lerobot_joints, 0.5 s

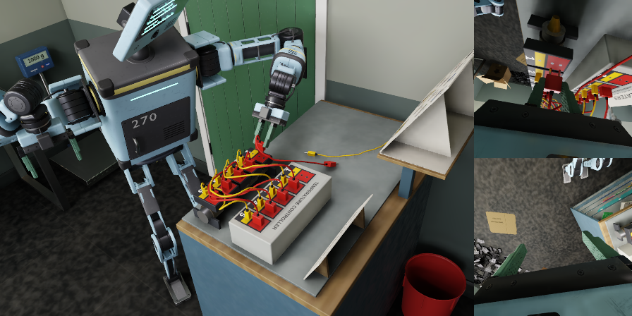R joints 138 77 -80 124 -63 115 -126, 321 -367 310, 0 0 -100, 0 100 0, 110. L joints 114 77 -94 127 107 -52 -28, 420 233 157, 21 -60 -77, 94 33 1, 31. Torso joints 448. Base. Camera 1362 -342 936, -71 36 -60, 52 85 -11
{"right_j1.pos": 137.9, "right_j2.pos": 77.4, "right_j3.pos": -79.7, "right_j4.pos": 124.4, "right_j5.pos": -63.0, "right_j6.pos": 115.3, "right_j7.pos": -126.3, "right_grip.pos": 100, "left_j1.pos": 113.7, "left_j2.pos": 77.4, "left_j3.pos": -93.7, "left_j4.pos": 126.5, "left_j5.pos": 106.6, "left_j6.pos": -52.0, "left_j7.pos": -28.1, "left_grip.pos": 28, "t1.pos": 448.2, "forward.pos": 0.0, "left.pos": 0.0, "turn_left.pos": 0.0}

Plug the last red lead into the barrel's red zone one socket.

{"right_j1.pos": 138.0, "right_j2.pos": 77.4, "right_j3.pos": -79.7, "right_j4.pos": 124.4, "right_j5.pos": -63.0, "right_j6.pos": 115.4, "right_j7.pos": -126.3, "right_grip.pos": 100, "left_j1.pos": 114.0, "left_j2.pos": 76.8, "left_j3.pos": -98.1, "left_j4.pos": 125.2, "left_j5.pos": 107.1, "left_j6.pos": -48.7, "left_j7.pos": -31.7, "left_grip.pos": 16, "t1.pos": 448.0, "forward.pos": 0.2, "left.pos": 0.0, "turn_left.pos": 0.0}
